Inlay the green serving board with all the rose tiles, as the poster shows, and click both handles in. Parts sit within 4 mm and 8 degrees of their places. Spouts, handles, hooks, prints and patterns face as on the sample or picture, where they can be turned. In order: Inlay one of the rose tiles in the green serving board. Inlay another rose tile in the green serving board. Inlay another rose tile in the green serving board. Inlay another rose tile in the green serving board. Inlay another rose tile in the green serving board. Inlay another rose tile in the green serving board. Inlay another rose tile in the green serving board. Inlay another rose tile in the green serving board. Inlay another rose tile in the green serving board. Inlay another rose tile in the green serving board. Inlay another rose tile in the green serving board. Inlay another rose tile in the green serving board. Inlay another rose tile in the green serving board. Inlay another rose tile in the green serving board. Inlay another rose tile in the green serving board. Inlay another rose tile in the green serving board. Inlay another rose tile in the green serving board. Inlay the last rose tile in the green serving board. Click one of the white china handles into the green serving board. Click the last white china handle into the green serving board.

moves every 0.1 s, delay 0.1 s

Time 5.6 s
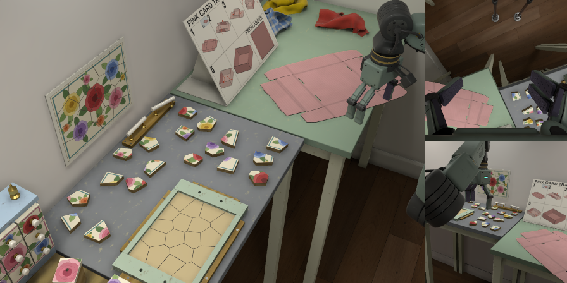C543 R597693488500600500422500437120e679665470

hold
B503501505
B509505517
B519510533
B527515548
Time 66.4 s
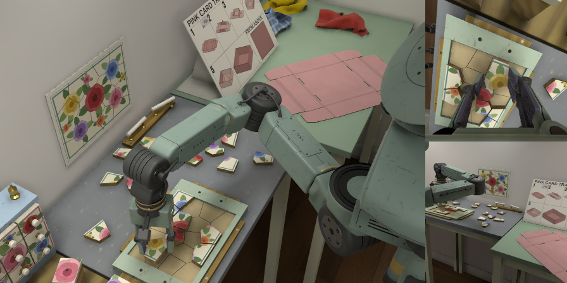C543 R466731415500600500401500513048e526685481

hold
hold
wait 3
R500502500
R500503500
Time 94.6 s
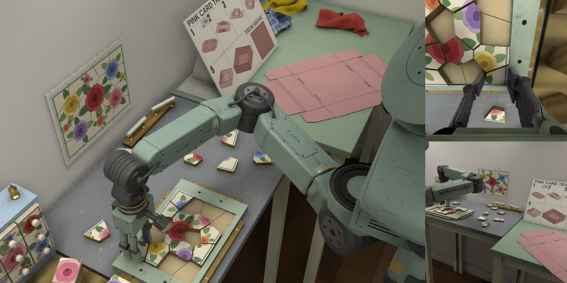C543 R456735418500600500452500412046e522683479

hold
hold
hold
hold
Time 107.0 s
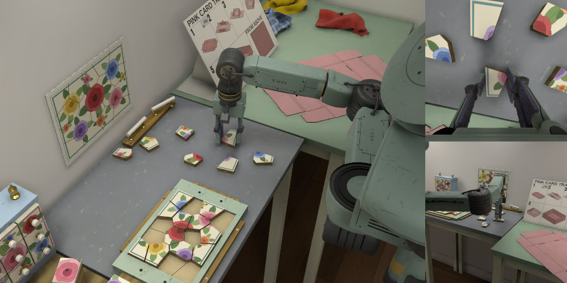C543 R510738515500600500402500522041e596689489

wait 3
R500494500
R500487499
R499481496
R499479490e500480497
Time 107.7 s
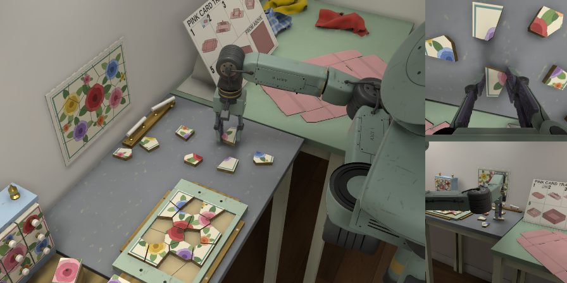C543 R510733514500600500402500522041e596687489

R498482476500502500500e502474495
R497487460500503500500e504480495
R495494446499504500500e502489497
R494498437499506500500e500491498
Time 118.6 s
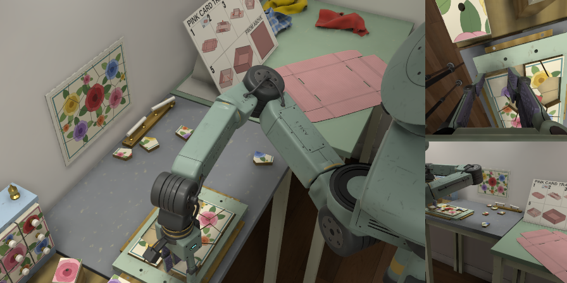C543 R481731399500600500428500569045e526671478

R500507500
R500507500
R500506500
R500505500
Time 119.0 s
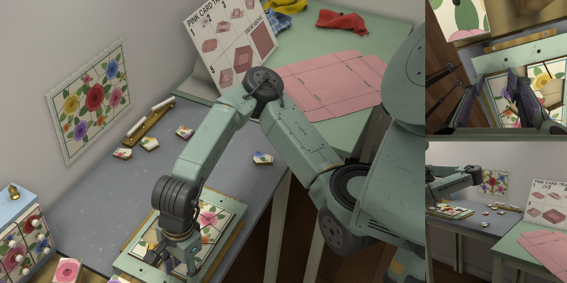C543 R481734399500600500428500569045e525672478

hold
hold
hold
R500500500500500500510
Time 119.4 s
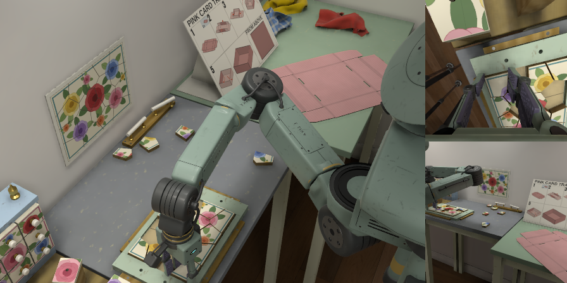C543 R481735399500600500428500569045e525672478

R500500500500500500507
hold
hold
R500498500
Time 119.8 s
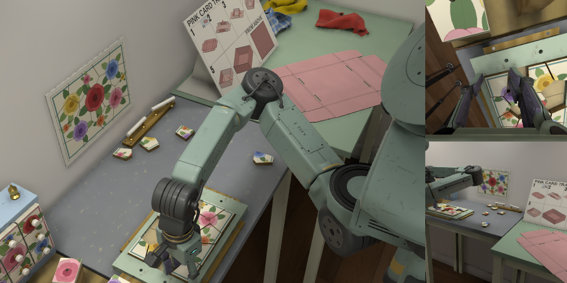C543 R481735399500600500428500569053e525672478

R500494500
R501490502
R503488505
R508489516500502500500
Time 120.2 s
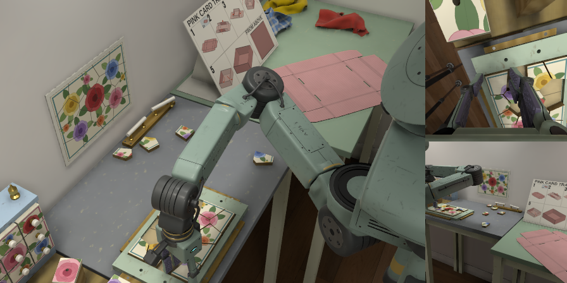C543 R481732400500600500428500569053e527671478

R515493531500505500500
R522497545500509500500
R527499554500514500500
R529500558500519499500
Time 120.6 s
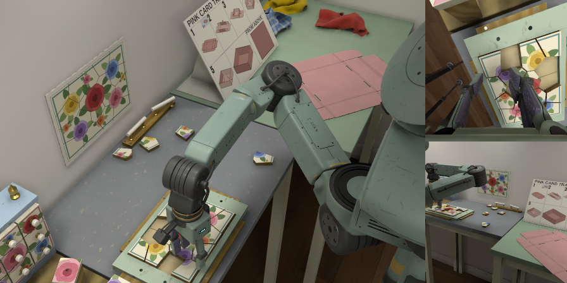C543 R488730413499600500435500576053e546672487

R531500561500524499500e576511517
R530500559500527500500
R530500560501531500500
R530500560501533499500
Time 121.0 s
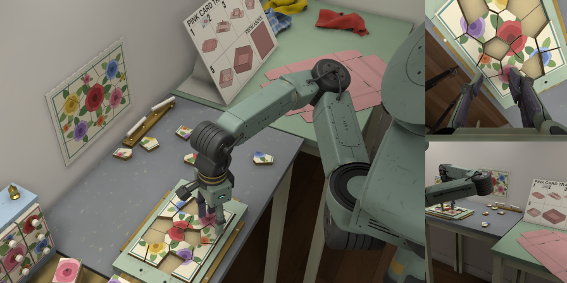C543 R501730438499600499465500594053e579676491

R530500561501534499500
R530501561500533499500
R531501562500531499500
R530503561501527499500
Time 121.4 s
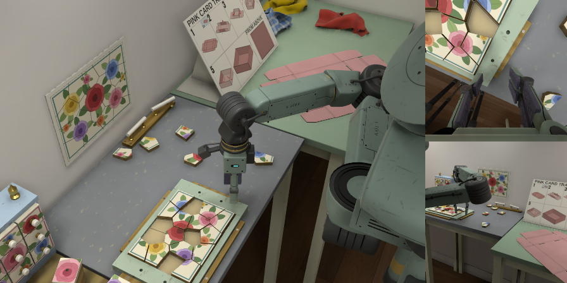C543 R514730463500600499512501599053e604678485

R529505559501522500500
R528507557501516500500
R525508552501511500500
R519507539501507499500
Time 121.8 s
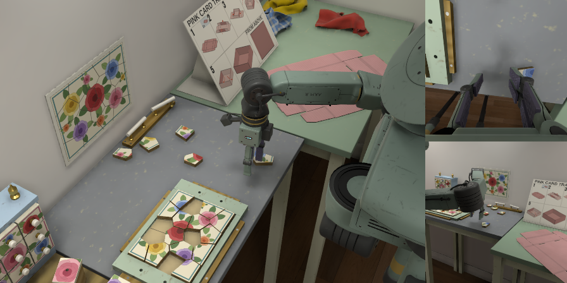C543 R527732487499600499539501592053e617682478

R511504523501504499500
R504502510
hold
R500500501
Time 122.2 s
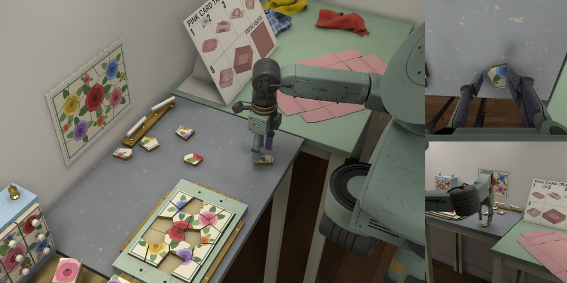C543 R531734495500600500544500590053e619682477

hold
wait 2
R499504500
R499507501500501500500
R500509501
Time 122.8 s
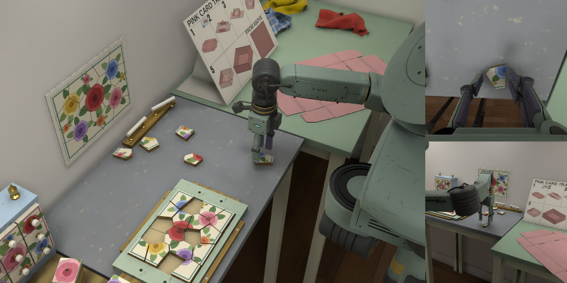C543 R531734495500600500544500590053e619683478

R500509500
R500507500
R500504500
hold
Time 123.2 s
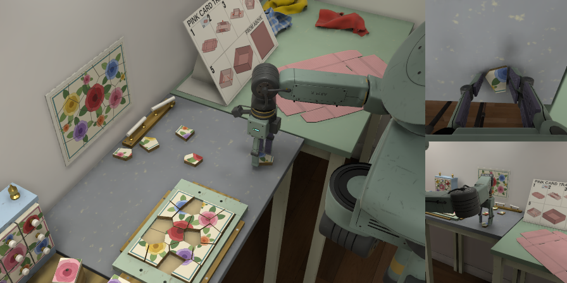C543 R531738496500600500545500589053e619684478

hold
hold
R500500500500500500486
hold
hold
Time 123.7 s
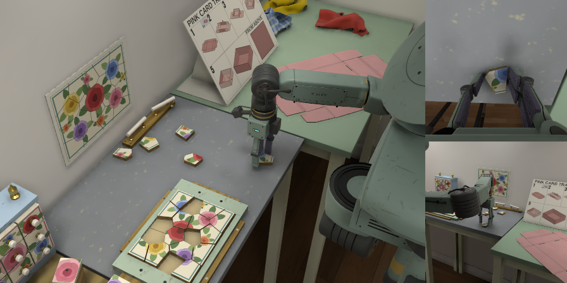C543 R531738496500600500545500589049e619684478

hold
hold
hold
R500500500500500500494
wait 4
R500494500
